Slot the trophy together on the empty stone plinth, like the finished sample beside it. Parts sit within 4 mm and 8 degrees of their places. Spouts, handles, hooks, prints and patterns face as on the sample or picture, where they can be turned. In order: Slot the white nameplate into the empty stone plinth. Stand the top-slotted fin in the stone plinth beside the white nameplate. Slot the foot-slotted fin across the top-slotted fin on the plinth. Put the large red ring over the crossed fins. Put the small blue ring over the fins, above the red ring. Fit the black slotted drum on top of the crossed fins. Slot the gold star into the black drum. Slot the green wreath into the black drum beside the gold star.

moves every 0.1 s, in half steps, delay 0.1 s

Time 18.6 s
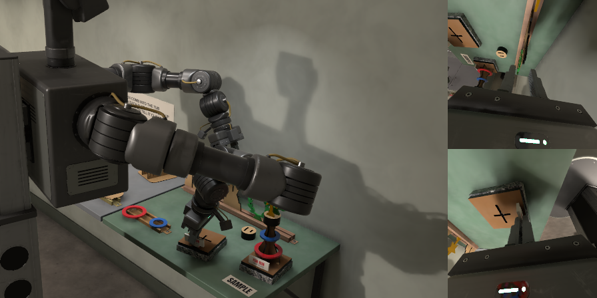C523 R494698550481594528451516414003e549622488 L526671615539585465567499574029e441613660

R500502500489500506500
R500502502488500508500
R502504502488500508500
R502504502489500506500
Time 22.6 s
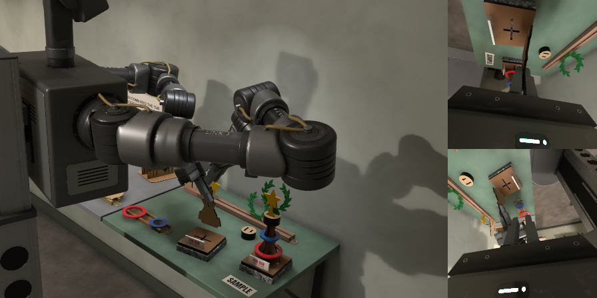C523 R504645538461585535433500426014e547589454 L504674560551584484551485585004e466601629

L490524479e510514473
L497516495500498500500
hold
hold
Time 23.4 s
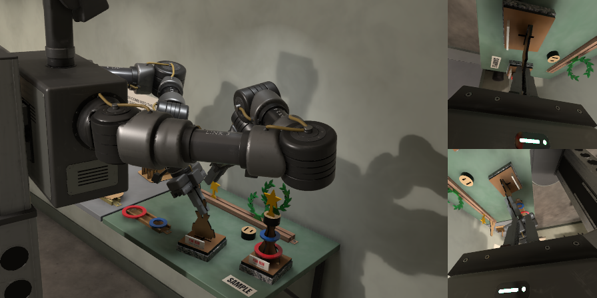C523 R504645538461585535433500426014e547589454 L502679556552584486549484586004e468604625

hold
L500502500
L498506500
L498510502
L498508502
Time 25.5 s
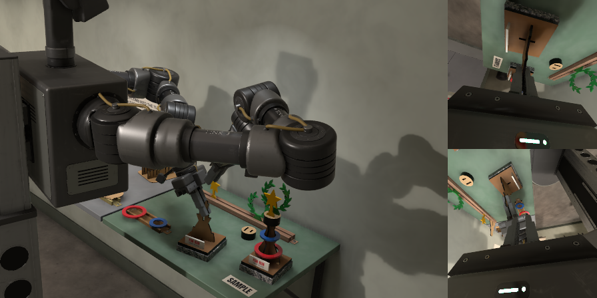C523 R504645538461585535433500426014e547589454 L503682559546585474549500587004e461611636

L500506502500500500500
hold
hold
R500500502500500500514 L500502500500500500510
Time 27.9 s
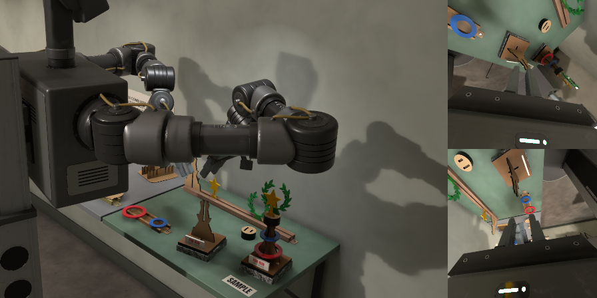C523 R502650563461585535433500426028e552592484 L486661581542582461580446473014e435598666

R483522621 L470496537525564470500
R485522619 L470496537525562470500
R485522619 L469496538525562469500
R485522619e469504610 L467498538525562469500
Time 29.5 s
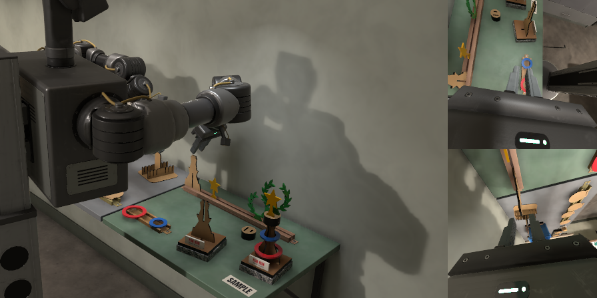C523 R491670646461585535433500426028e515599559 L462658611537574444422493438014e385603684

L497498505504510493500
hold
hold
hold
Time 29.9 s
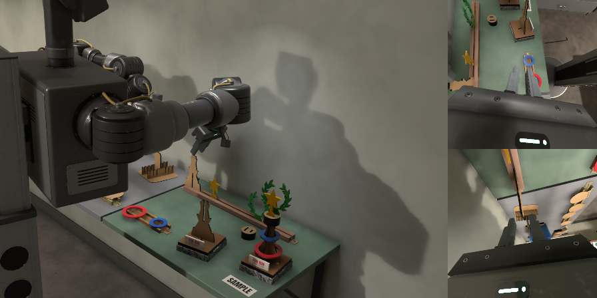C523 R492670646461585535433500426028e515599560 L461658613537573443416500446014e382603684

hold
hold
R500516498 L491518492500500500540
R500534498 L483540484500500500540
R500550500 L473568474500500500540
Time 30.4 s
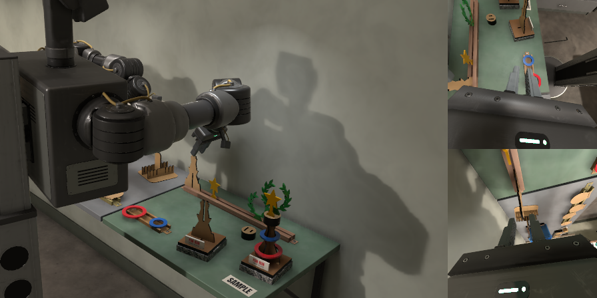C523 R492672646461585535433500426028e515600559 L460661612537573443416500446017e382603684

R500556500 L466586466500500500540e491550494
R500552500 L461596461500500500540e490556492
R500538500 L460598459500500500540
R500524498 L461596461500500500534
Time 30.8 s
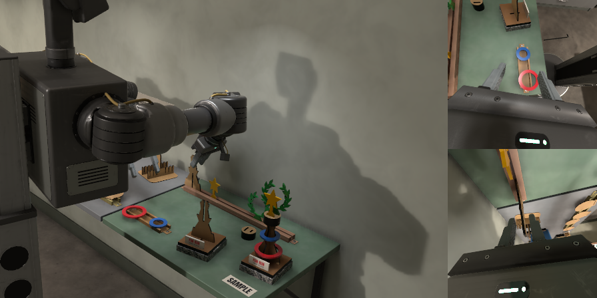C523 R492684646461585535433500426028e513608561 L452681604537573443416500446082e379617682

R500512498500500500472 L464590466
R500504500 L476574477
L488552489
L497528497
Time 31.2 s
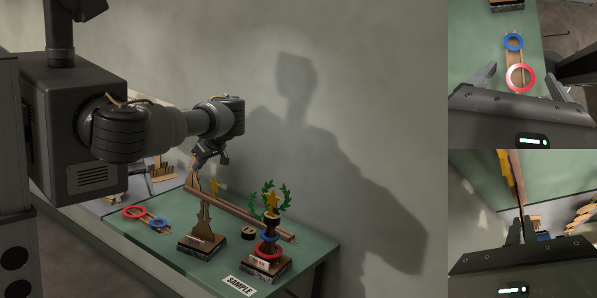C523 R492686646461585535433500426004e512609561 L447697599537573443416500446101e377628679

L498514498
hold
L500502500
R500494500
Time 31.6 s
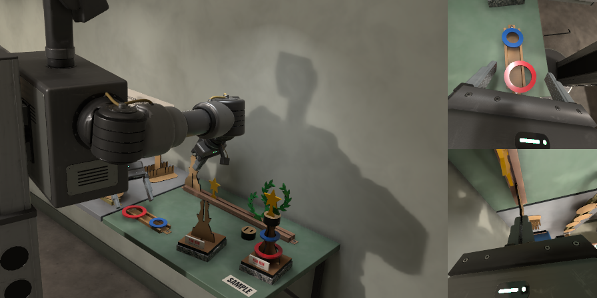C523 R492686646461585535433500426004e512609561 L446699599537573443416500446101e376629678

R500488500
R500478500
R500466498500498498500
R503440486499492496500
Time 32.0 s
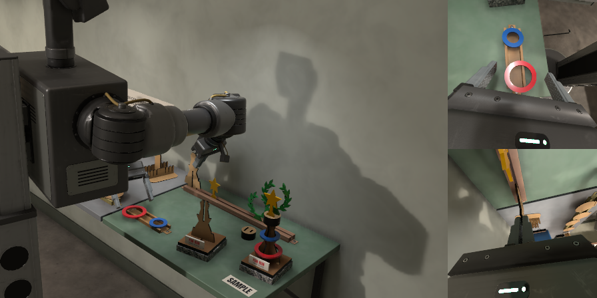C523 R492681646462585535433500426004e513606560 L447699599537573443416500446101e376629678

R504418470497484493500
R508416442497466487500e534416476
R512430415495448483500e535414469 Le504496501
R516448397494438480500e532418466
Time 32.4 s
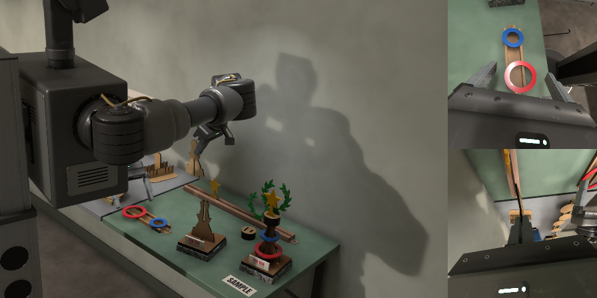C523 R493666635463589525451504413004e520591555 L446699599537573443416500446101e376629679

R516460393493434484500
R515468391493434486500
R515466391492432490500
R515468391489432494500
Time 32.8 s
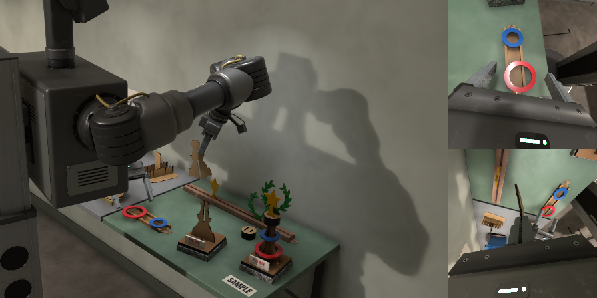C523 R496658613466594504496503400004e525577548 L446699599537573443416500446101e377629679

R517466391488430498500
R517466391489430502500
R517466391489432506500
R516466393490434510500
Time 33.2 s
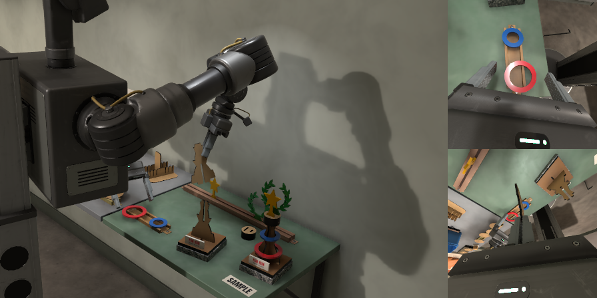C523 R499651590469593481544497410004e525565542 L446699599537573443416500446101e377629679

R516464393489434512500
R516464395486434516500
R514470403486440517500
R511490427489454514500
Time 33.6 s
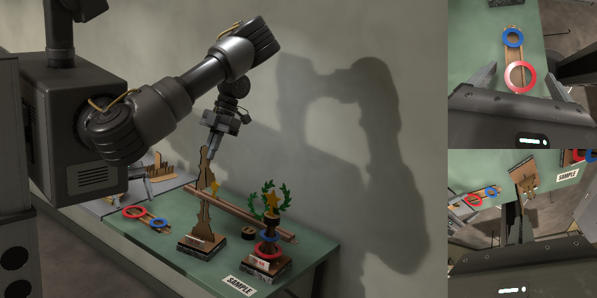C523 R502644569473588461579497439004e523554538 L446699599537573443416500446101e377629679

R508510453494470511500
R503518476496486507500
R502514492e499502504
Re497498503
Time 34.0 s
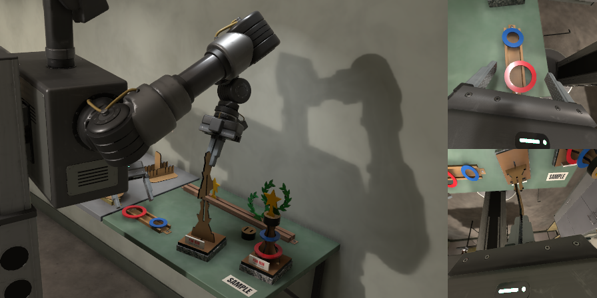C523 R503646563474585455587500450004e523554537 L447699599537573443416500446101e377629679

hold
hold
hold
hold
hold
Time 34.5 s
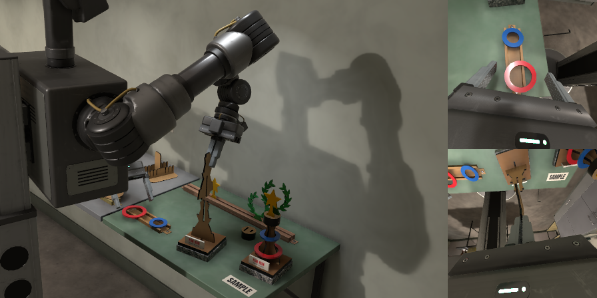C523 R503646563474585455587500450004e523554538 L447699599537573443416500446101e377629679

hold
R498512498
R498524498
R500532498
R500540500
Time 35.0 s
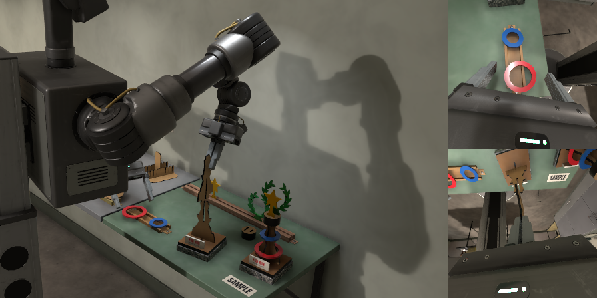C523 R503650562474585455587500450004e524557538 L446699599537573443416500446101e377629679

R500560500500500498500
R500582500
R500594500
R500596500
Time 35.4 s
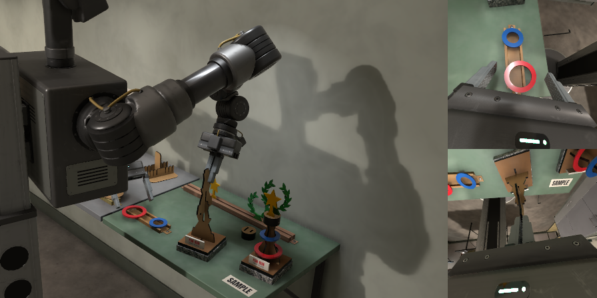C523 R503663563474585454587500450004e527568542 L446699599537573443416500446101e377629679

R500580500
R500558500
R500532500
R500516500
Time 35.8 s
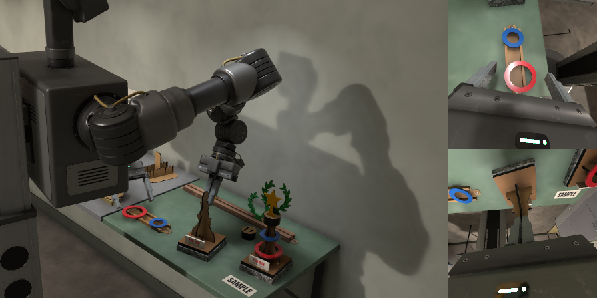C523 R503678563474585454587500450004e528578545 L447699599537573443416500446101e377629679

hold
hold
hold
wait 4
R500500500
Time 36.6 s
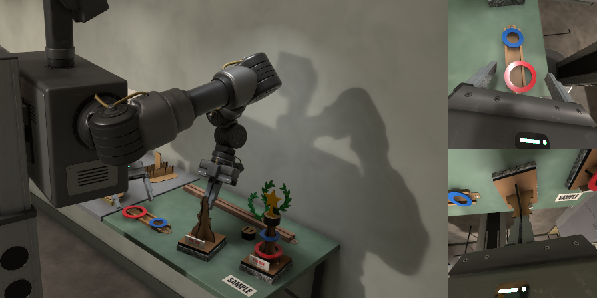C523 R503679563474585455587500450004e528578545 L447699599537573443416500446101e377629679

R500504500
R500506500500498500500
R500508500
R500508500
R500510500e507520497
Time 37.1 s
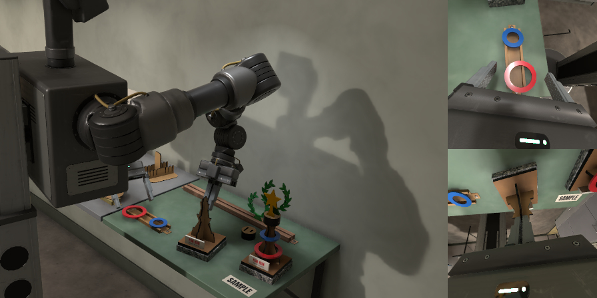C523 R503680563475585454587500451004e528579546 L446699599537573443416500446101e377629679

R500510500
R500512500
R500508500
hold
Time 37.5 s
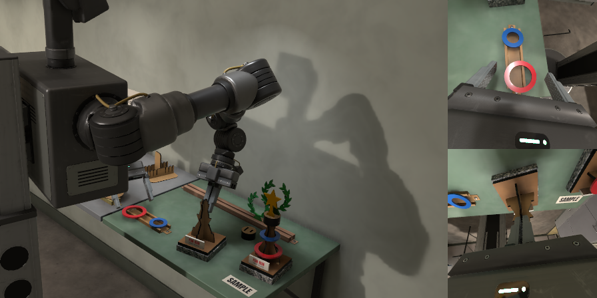C523 R503682563475585454587500451004e528582546 L447699599537573443416500446101e377629679

hold
hold
R500502498502500500510 L498516498
R500500498 L498530498
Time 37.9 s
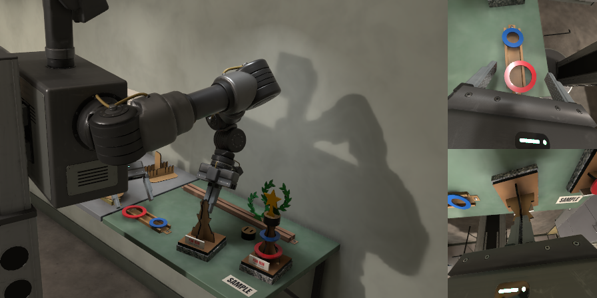C523 R503682563475585454587500451004e528582546 L446699599537573443416500446101e377629679

L498536498
R500496500 L500532500
R500482500 L498524500
R500464500 L500512502500500500471
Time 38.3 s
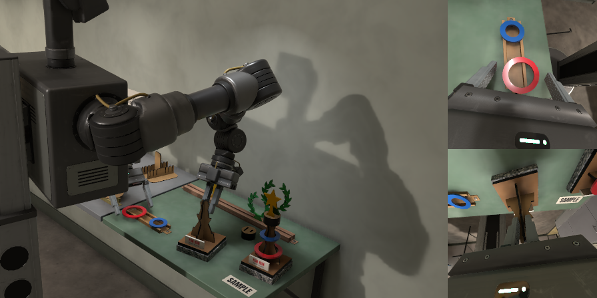C523 R503682562475585455587500451014e529581545 L446706599537573443416500446101e376633677

R500438500 L500504500
R501418496500502500500
R516408481506510491500
R535410462516518481500
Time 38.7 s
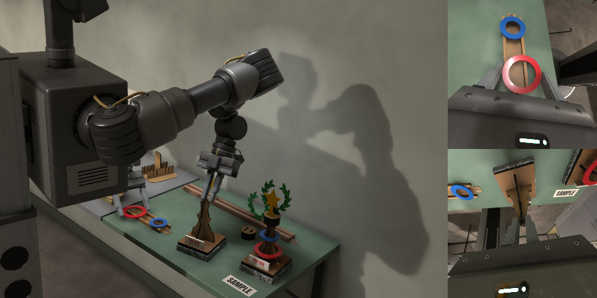C523 R503670562475586455587500451014e529573542 L446707599537573442416500446076e377633677

R553420442526528473500
R564430428531534468500 L500498498
R569436425535538469500e536440328 L500488498
R566438430534536473500 L502470498
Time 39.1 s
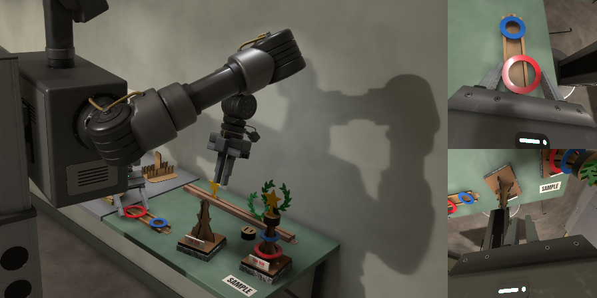C523 R515652549487597477574494433014e539555507 L446707598537573442416500446076e377633677

R553448444529530478500 L517442489500502500500
R537464459522522484500 L536420473502504500500
R523480476512514492500 L560418458502508502500
R515490489505506497500 L579424447500512502500e631468499
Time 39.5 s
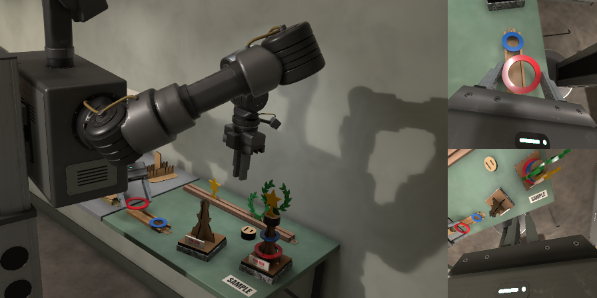C523 R524642539499600499558499419014e540551483 L451694595536574443415500448076e387628679

R507496497502502498500 L587430439500514500500e644464487
L589434437500514500500e642458477
L587438435500512500500
L589442435500512500500
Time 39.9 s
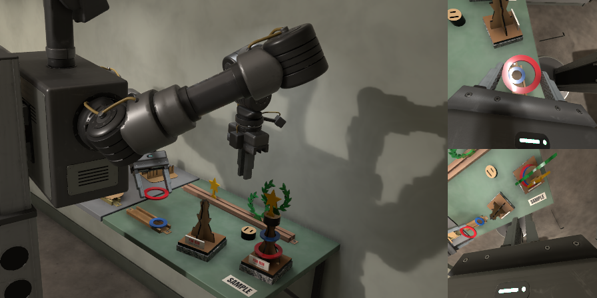C523 R526641538500600500556500417014e540551481 L469680582529574439410500456076e417620674

L594448434500512498500
L596452432500512498500
L594458434498512500500
L589466437498512500500
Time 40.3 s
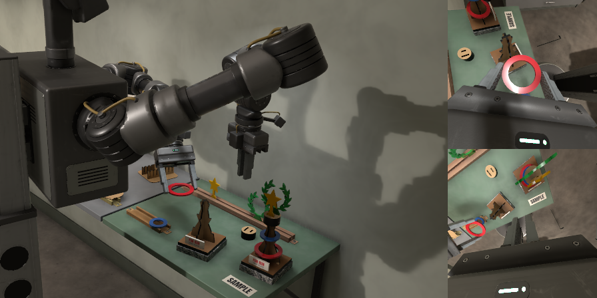C523 R526641538500600500557500418014e540551481 L488669568524574437406500465076e440613661

R498500500 L570490449498510498500
L546512467500506498500
L521520486
L507514497
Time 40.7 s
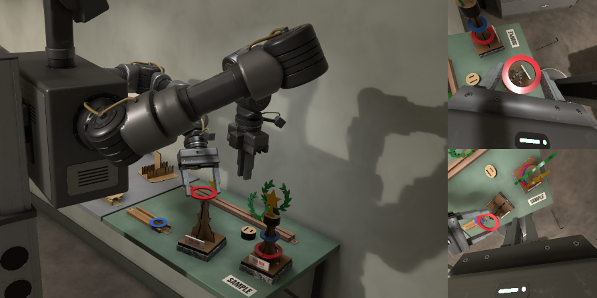C523 R526641538500600500557500417014e540551481 L502668558520574435404500471076e450612652

hold
L498502502
hold
hold
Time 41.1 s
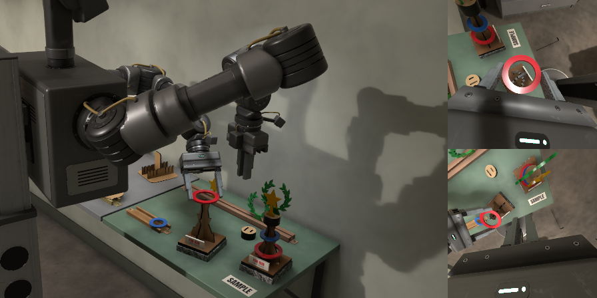C523 R526641538500600500557500418014e540551481 L502669558520573435404500470076e449613652

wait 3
R502482511 L500518500
R506468528 L500540500500502502500
R513480562 L500566500
R521508592498500500540e495500591 L500582502500500500500
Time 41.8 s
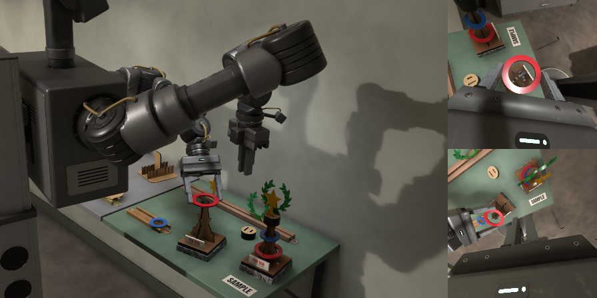C523 R527637542500600500556500417014e539549486 L502675558519574435404499471076e449618651

R526538608498500500540e498518608 L499588504
R525558603500500500540e500536604 L501580504
R522578590502500500539e504552595 L500560500
R519592576 L500538498
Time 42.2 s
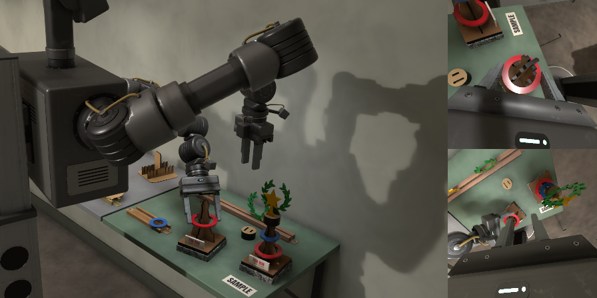C523 R532646563499600499557500418051e539555508 L502692559519573435404499471076e447628648

R514602560 L500518498
R510610547 L498510500500500500514
R509620535
R507622526
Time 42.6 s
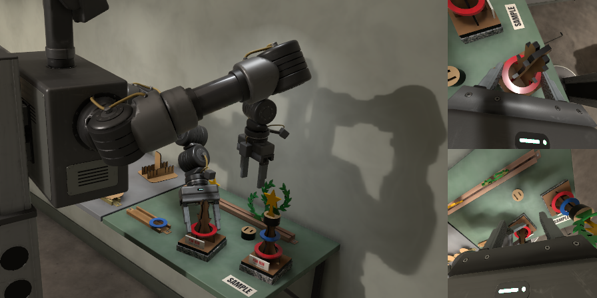C523 R535667575499600500557500418068e541572522 L502696558519573435404500471076e447630648

R505618515
R503614507e500580529 L500496500
R500594502e497562522 L499482506
R500566500 L494466517500500500490
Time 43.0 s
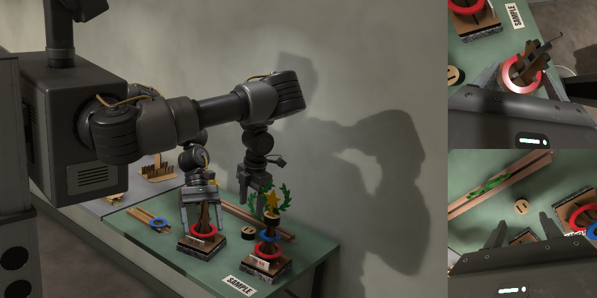C523 R536692578499600499557500418068e541588528 L502696559519574435404500471090e447629648

R500536500 L479458541500498500500
R498520500 L464464566502494500500
L446486581502492500500e435476568
L432508580502492502500e423492563
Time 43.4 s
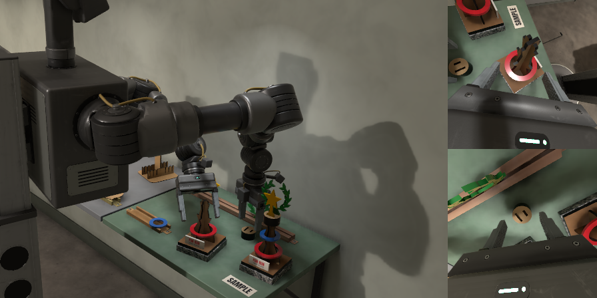C523 R536699578500600500557500418068e541592529 L497688569521574436405500468090e438624659

L416520568503490503500e412506559
L406524550504490501500e410514550
L402524530504490501500
L409522515502492500500
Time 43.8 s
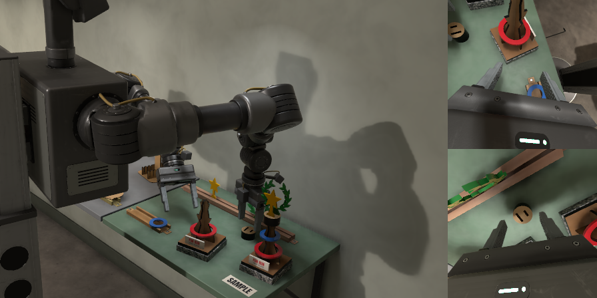C523 R536699578500600500557500418068e541592529 L479692582525576440408500462080e420626670

L433526506502494502500
L465530501
L488524499
L498514500500500500500
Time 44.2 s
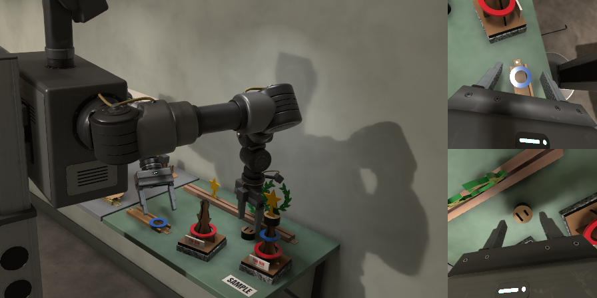C523 R535699578500600500557500417068e541592529 L467698583527576441409500458080e412630672

hold
R500500500
hold
L500500500
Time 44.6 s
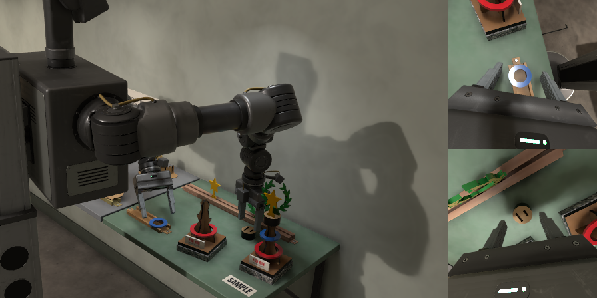C523 R536699578500600500557500418068e541592529 L467699583527576441409500458080e412631672

hold
hold
L500516500
L500530500
L498536500
